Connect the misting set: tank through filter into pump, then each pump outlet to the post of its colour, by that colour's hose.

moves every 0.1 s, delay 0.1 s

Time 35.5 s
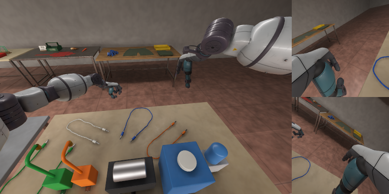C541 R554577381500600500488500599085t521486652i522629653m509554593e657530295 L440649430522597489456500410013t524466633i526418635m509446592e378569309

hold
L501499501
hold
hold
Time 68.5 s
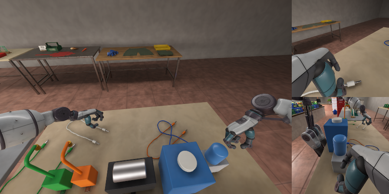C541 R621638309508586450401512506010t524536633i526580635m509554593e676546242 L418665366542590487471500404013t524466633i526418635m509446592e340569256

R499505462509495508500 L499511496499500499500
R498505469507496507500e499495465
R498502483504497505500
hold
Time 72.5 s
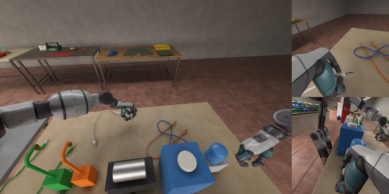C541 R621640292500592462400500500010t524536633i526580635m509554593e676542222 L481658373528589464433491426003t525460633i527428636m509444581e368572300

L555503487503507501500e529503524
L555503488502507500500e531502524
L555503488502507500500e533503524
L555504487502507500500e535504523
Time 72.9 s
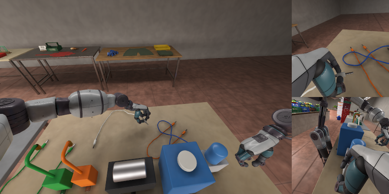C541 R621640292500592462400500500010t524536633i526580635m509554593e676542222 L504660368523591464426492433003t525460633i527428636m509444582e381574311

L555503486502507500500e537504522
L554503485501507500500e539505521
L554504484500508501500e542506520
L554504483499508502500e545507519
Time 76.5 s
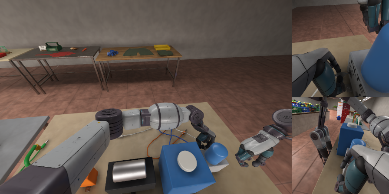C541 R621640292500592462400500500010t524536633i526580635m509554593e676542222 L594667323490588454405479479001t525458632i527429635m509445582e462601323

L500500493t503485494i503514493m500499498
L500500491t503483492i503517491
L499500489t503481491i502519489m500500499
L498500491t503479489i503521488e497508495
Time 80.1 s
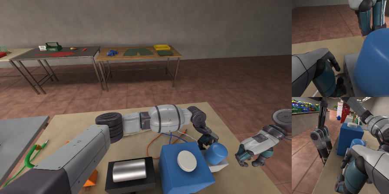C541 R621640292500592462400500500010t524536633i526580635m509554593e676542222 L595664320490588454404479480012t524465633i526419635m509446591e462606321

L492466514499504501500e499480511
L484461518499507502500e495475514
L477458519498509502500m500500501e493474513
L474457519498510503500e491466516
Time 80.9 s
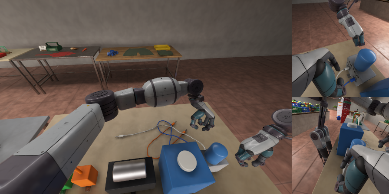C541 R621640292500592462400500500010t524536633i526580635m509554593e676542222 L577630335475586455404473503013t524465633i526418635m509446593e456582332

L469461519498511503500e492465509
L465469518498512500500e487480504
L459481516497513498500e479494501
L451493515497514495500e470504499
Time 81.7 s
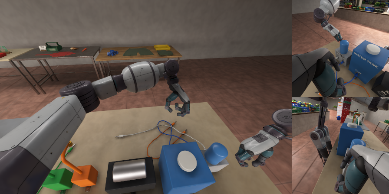C541 R622640292500592462400500500010t524536633i526580635m509554593e677542222 L540615349469587461410486540013t524465633i526418635m509446593e437572334

L445509513494515492500e474512492
L445508514493515492500e477507493
L445509514493515493500e479495496
L445510513492515494500e481491498
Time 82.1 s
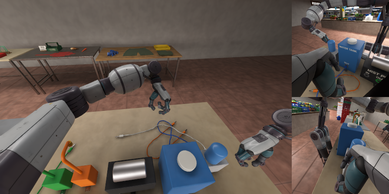C541 R621640292500592462400500500010t524536633i526580635m509554593e676542222 L517618355472588461420501560013t524465633i526418635m509446593e424576330

L445508514492515494500e484484500
L446509514492515494500e487479501
L446508514492515494500e491477502
L449511511493515495500e495477503
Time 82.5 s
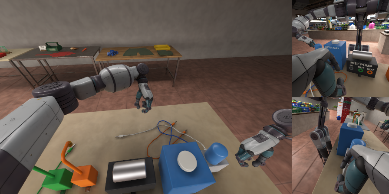C541 R621640292500592462400500500010t524536633i526580635m509554593e676542222 L493621360472586457436516575013t524465633i526418635m509446593e416570330

L453517508494514497500e497480502
L463525501499512499500e496483501
L473535492503511500500e491493498
L481543484507510501500e486504495
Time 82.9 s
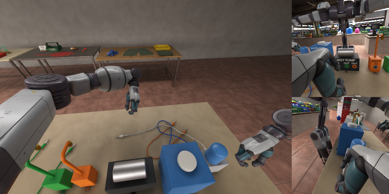C541 R621640292500592462400500500010t524536633i526580635m509554593e676542222 L475630362468585459452523584013t524465633i526418635m509446593e413562330

L487550479510509501500e484511492
L489551478511508500500e483512491
L490549479511508499500e484512491
L491549480510507499500e486514492
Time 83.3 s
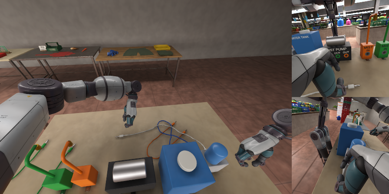C541 R621640292500592462400500500010t524536633i526580635m509554593e676542222 L469651355463590475464510593013t524465633i526418635m509446593e407565327

L493544484508506499500e490514493
L496535490505504499500e495513495
L498526494503502499500e499511497
L499514498
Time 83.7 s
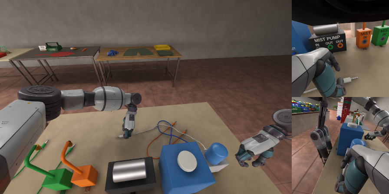C541 R622640292500592462400500500010t524536633i526580635m509554593e676542222 L466668349463592488471501596013t524465633i526418635m509446593e403571324

hold
hold
hold
L496503499
L491506498
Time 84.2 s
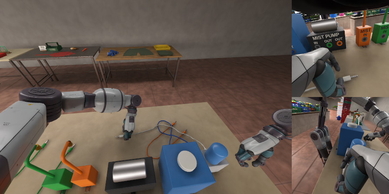C541 R621640292500592462400500500010t524536633i526580635m509554593e676542222 L466671349463592488471501596013t524465633i526418635m509446593e403573324

L489511498
L490513499
L494513500501501501500
L498510500t500499500i500502500
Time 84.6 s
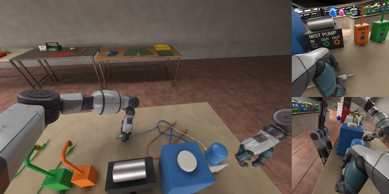C541 R622640292500592462400500500010t524536633i526580635m509554593e677542222 L462675348463592488471501596013t524465633i526418635m509446593e401575322

L500507500500500500500t500495500i500505500
L500505500
R500500500 L500503500i501505500
Li501505500
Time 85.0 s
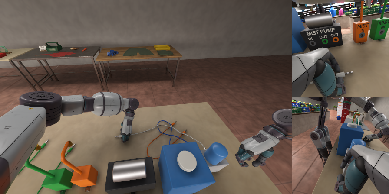C541 R621640292500592462400500500010t524536633i526580635m509554593e676542222 L461678348463592489472500596007t524462633i526422635m509446593e402577322

Li501505500
Lt499499501i500505500
Lt500502501i500501500
Lt500497499i501504498m500500498
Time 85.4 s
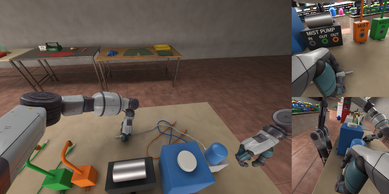C541 R622640292500592462400500500010t524536633i526580635m509554593e676542222 L461678348463592489472500596003t525460633i527428636m509446593e402577322

Lt501492496i502508495m500501496
Lt501487495i502512493
L500500499t500489496i501510495m500500496
L499494499t500490497m500500496
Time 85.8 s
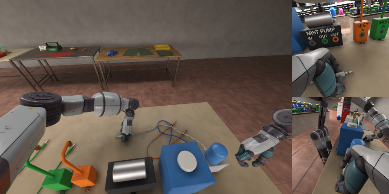C541 R622640292500592462400500500010t524536633i526580635m509554593e676542222 L461678348463592489472500596001t525459632i527429634m509447589e402577322

L497487498500498500500t500492498i501508497m500500496e493490499
L493482495501495500500t501495499i501505498m500500496e484485495
L487481490502492501500t500498499i500503499m500500496
L480485484503487501500m500500496
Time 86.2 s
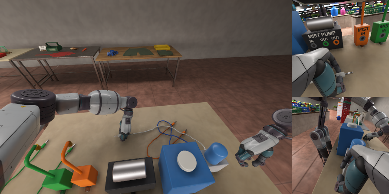C541 R621640292500592462400500500010t524536633i526580635m509554593e676542222 L459673347463592489467499595001t524459633i527429635m509446584e398573321

L474487480504484501500
L472489478504482502500m500499498
L474489478504481502500t501496499e458487472
L482491476504481502500t501495498i501504498m500498498e463488473
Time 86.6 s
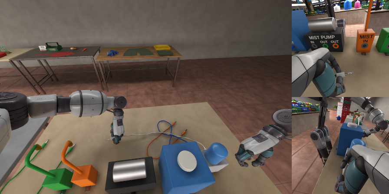C541 R622640292500592462400500500010t524536633i526580635m509554593e677542222 L449667338463592486446492584002t524460633i527429635m509446581e381568312

L491493474504482502500i501505498e468491474
L502496475503482503500t501494498
L512496478503482503500t501493498i501506497
L522498485503482503500
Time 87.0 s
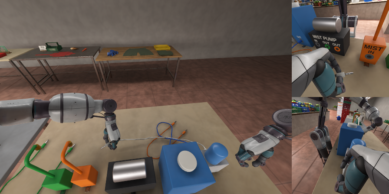C541 R622640292500592462400500500010t524536633i526580635m509554593e676542222 L447664327464591481426484565002t524459632i527429635m509444579e367564301

L528499493503482503500t501493498i501507497
L533499500502482504500e508499508
L535498504502482504500e511497511
L534496506503482504500e511498511
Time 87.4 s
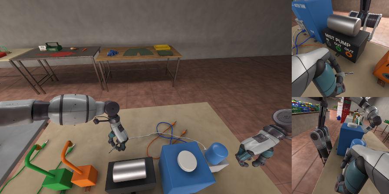C541 R622640292500592462400500500010t524536633i526580635m509554593e677542222 L459664324464590475412477542002t524459633i527429636m509444579e367564301

L533496505502482504500e511498511
L533495504502482504500e512497512
L535495504502482504500e514496513
L538498504501482504500e518498515
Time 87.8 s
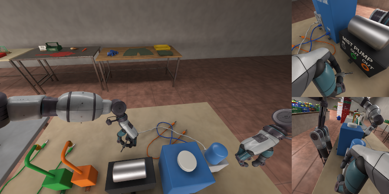C541 R622640292500592462400500500010t524536633i526580635m509554593e677542222 L474661326466588469406469516002t524459633i527429636m509444579e373563306

L540501505501482504500e522499517
L539504504501482504500e523501518
L537507503501483504500
L529510499501486504500
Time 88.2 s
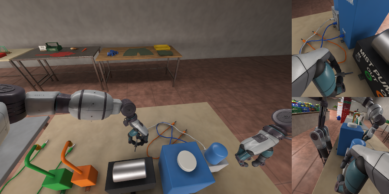C541 R622640292500592462400500500010t524536633i526580635m509554593e676542222 L490662327469586460408463491002t524459633i527429636m509444579e382562314

L520512494501489503500
L512513488500493501500
L506510487500496500500
L503505492i501506497m500500499
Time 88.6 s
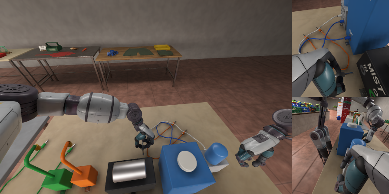C541 R622640292500592462400500500010t524536633i526580635m509554593e676542222 L499667323472585456412459478002t524459633i527429636m509444579e388565318

Lt502496498i501504498
L500501500t501497499i500503499m500500501
Lm500500502
hold
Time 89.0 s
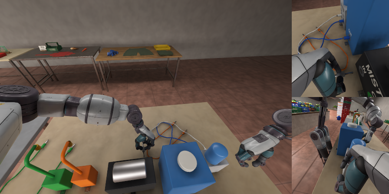C541 R622640292500592462400500500010t524536633i526580635m509554593e676542222 L499668322472585456412459477003t525459633i527429636m509444579e389566317

Lm500500502
L500499496
L500498490501500500500e499495500
L500498486
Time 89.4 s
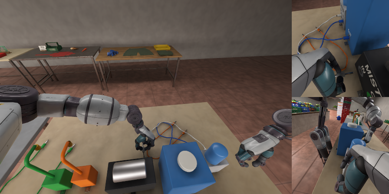C541 R622640292500592462400500500010t524536633i526580635m509554593e676542222 L499668321472585456412459477003t524460633i527429636m509444581e388566317

L501498485
L502500486
L501500489
L501500492
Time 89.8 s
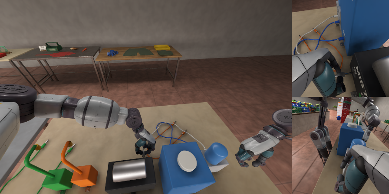C541 R622640292500592462400500500010t524536633i526580635m509554593e676542222 L500667315472586457412460476003t524460633i527429636m509444581e387565317

hold
hold
hold
L500500497t501493497i501506497m500501501
L500500493t502489496i502510495
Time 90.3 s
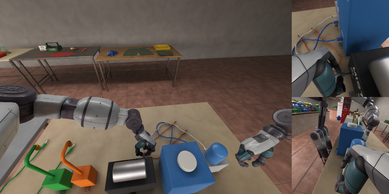C541 R622640292500592462400500500010t524536633i526580635m509554593e676542222 L500667313472586457412460476003t525460633i527429636m509444581e387565317

L500500493t502488495i503512494m500500499
L501500494t502487494i503513493m500499498
L501500493t503486493i503515491m500499497
L500500491t503483492i502517490
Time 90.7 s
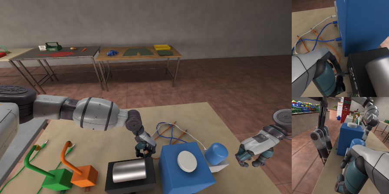C541 R622640292500592462400500500010t524536633i526580635m509554593e676542222 L500667311472586457412460476001t524458633i529429636m509444581e387565316

L499500492t503481490i502519489
L498500491t504479488i502521487
L499499490t505477487i504523486
L501498489500500501500i505523486e501496501
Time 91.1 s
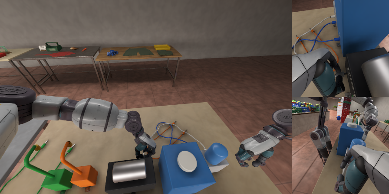C541 R622640292500592462400500500010t524536633i526580635m509554593e676542222 L500667310473586457412460476000t523457632i527429635m509444579e386566316

L502499487t505478487i505523485e503497502
L503500485
L502502483
L500502485
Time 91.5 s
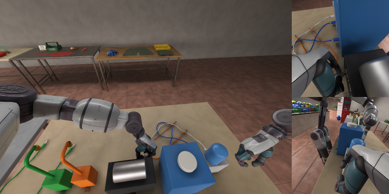C541 R622640292500592461400500500010t524536633i526580635m509554593e677542222 L501667307472586456412459476000t522457633i527429635m509444579e387565316

L499501487
L499500487
hold
L500500487
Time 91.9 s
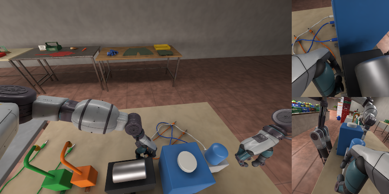C541 R621640292500592461400500500010t524536633i526580635m509554593e676542221 L501667306472586457412459476000t521457632i527429635m509444579e387565315

hold
hold
L500500492
L500500496
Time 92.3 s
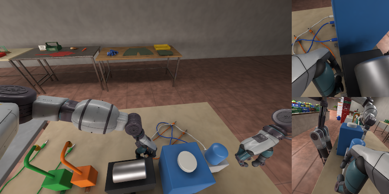C541 R622640292500592461400500500010t524536633i526580635m509554593e676542221 L501667306472586456412459476000t521456632i527428635m509444579e387565316

L499500500
L499500502
L499500502
L500500502
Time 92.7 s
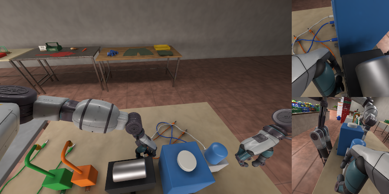C541 R621640292500592462400500500010t524536633i526580635m509554593e676542222 L501667308472586457412459476000t522457633i527429635m509444579e387566317

hold
hold
Lt503482491i503518490
L500499501t501494497i501507497
Lt500501500i499500500
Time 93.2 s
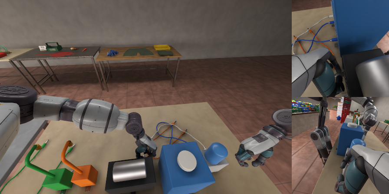C541 R622640292500592462400500500010t524536633i526580635m509554593e676542222 L501667308472586457412459476000t523457633i528429636m509444579e387566317

L500498500i499500500
L500498500t500501500i500499500
L500499500
Lt500503500i500498499
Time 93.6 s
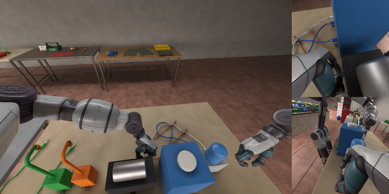C541 R622640292500592462400500500010t524536633i526580635m509554593e676542222 L501667308472586457412459476003t522459633i527427636m509444579e387565317

Lt501506500i499493499m500501504
Lt501505500i498492498m500500507
Lt501502500i499495499m500500507
R500500502t500498500i499502500 L500498501t501500500i500499500m500500507
R501502512501496498500 L498487504m500501506e497490500
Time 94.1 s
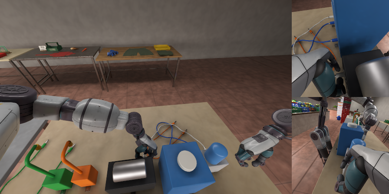C541 R622640292500592462400500500010t524536633i526580635m509554593e676542222 L501667307472586457412459476011t523464633i526420635m509445585e387565317

R502504524501490496500 L495475508m500501506e492481499
R502505535502486495500 L488465512e485475494
R502506541503484494500 L480461512e478474488
R502506543504482493500 L471460511e471473482
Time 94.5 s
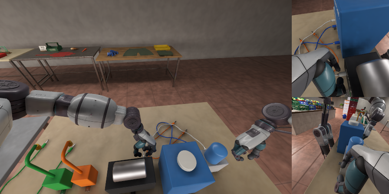C541 R623641301508593464401504488013t524535633i526582635m509554593e676545234 L498657310472586457412459476010t524463633i526420635m509446592e384559316

R502507543504481493500 L464463508e467476476
R502507542504481493500 L459466507e465478472
R501506542505482494500 L457469508e466480469
R496507540504482495500 L455473508499500500500e467484467
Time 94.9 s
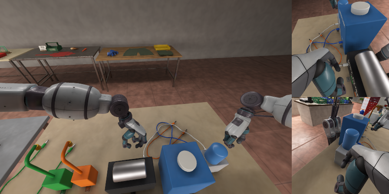C541 R625644321525593474409514462013t524534633i526582635m509554593e674549255 L484641315472586458412460476010t524463633i526420635m509446593e370548306

R489506538503481496500 L453474510e468486465
R480506535501481498500 L452476510e471489465
R474505533500481498500 L452476510e474489465
R471505532499481498500 L451477509e477490465
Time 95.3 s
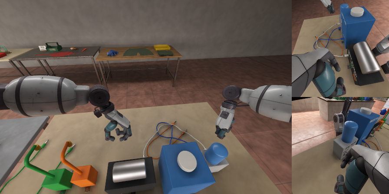C541 R621647337535593486423520439013t524534633i526582635m509554593e668553274 L464629318473586457412460476010t524463633i526420635m509446593e356541290

R470505531499481499500 L451479509e479493466
R469506530499481499500 L451485510e482496469
R469506530500481499500 L452491510e485499472
R470505531500481498500 L458495509e489500477
